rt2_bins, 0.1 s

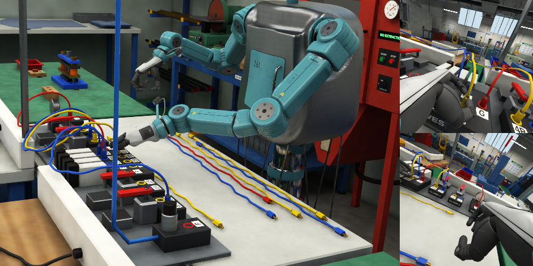R 364 -402 151, 4 26 -97, 99 -17 0, 16, tips 17 25 106, 17 69 108, 7 43 75. L 605 -66 72, 49 -68 -55, -81 -58 -1, 5, tips 19 -33 106, 19 -60 108, 7 -45 63. Base. Camera 1204 1595 633, -45 -85 -28, -89 46 6

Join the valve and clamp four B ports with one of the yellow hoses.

0 128 128 128 128 128 128 212 128 128 128 128 128 128 128 128 128 128 129 130 138 135 128 228 128 128 128 128 127 128 128 128 128 128 128 128
